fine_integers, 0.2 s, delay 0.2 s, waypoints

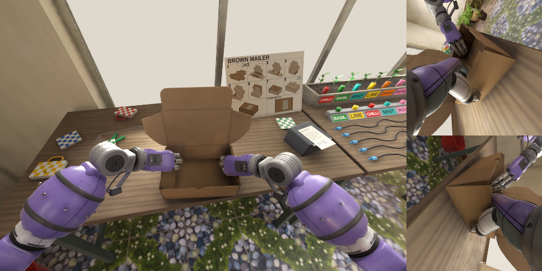R 511 -111 29, 70 -5 -71, -2 100 -8, 4, tips 15 40 123, 21 59 124, 5 59 124, -12 58 122. L 498 124 47, 55 2 -83, -3 100 0, 25, tips 15 -30 123, 21 -70 125, 4 -70 125, -12 -68 121. Base. Head -1 45. Camera 161 -1 531, 71 -1 -70, -1 -100 0
51052,-11112,2906,-569,23652,-884,396,1477,3962,12288,2077,5853,12435,473,5864,12427,-1216,5795,12158,49794,12418,4656,-370,25551,163,2465,1524,-3022,12304,2126,-6994,12493,410,-6980,12468,-1207,-6761,12134,0,0,0,-103,7834

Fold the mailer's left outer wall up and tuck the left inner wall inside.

51113,-11213,2299,-502,23512,-680,86,1785,6455,11162,2004,4440,11874,431,5231,12227,-1180,5568,12038,50328,12849,3823,-68,24524,638,448,1620,-3956,12052,2060,-5970,12327,409,-6706,12391,-1208,-6507,12134,12,-10,1,7,7834
